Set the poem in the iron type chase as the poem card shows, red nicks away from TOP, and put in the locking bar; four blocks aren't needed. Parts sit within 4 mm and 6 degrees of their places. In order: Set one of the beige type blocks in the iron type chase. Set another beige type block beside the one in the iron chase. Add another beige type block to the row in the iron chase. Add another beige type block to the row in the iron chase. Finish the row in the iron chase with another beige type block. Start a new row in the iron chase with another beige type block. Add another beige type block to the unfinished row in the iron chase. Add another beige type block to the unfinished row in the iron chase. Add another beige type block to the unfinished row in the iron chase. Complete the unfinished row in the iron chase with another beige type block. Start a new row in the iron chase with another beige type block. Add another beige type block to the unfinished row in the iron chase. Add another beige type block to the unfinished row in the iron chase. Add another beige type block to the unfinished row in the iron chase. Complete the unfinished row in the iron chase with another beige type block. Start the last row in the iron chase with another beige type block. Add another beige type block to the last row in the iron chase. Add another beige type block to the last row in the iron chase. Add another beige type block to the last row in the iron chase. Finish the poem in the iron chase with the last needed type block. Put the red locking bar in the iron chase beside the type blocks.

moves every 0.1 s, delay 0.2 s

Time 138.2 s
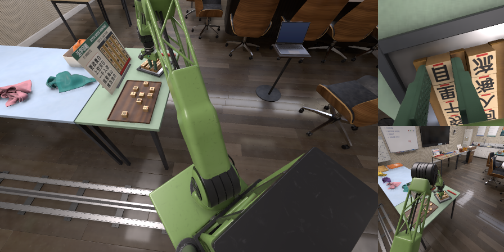C556 R435665489500600500410500544027e469525408

hold
hold
R500501500501500500510
hold
hold
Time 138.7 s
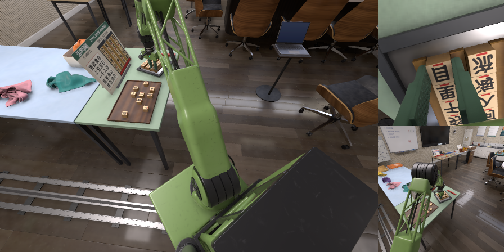C556 R435665489500600500410500544032e469525408

hold
R500497500
R500488500
R500478499
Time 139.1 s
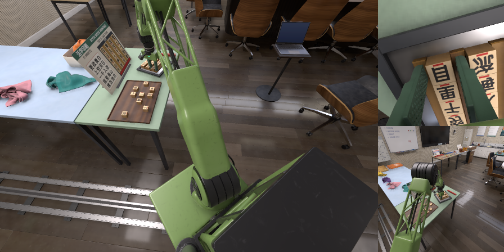C556 R435665489500600500410500544037e469525408

R498474494500497500500
R494475488500494500500
R490482476500493500500
R486491466499493500500
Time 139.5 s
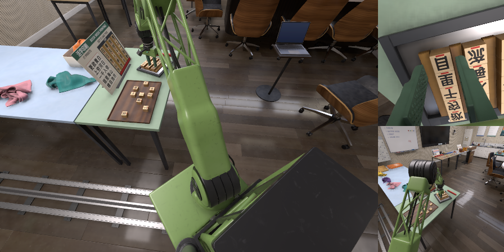C556 R434654485500600501408500539037e470519403

R482496458499494500500
R480498455500494500500
R480498452500493500500
R480501453500493500500
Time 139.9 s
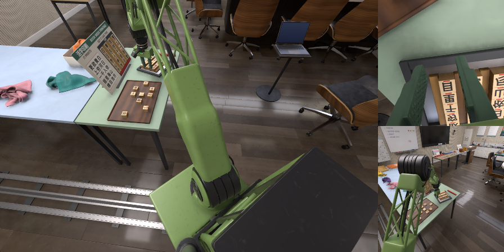C556 R427652470500600501405500531037e466511393

R480502453499493500500
R480503453499493500500
R482504457500493500500
R484506462500493500500
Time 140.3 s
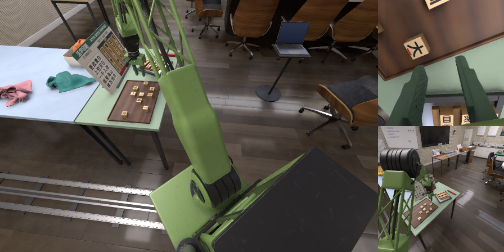C556 R418653450500600500402500521037e460505382

R488509472499494500500
R492510482499494500500
R497508491
R499502497
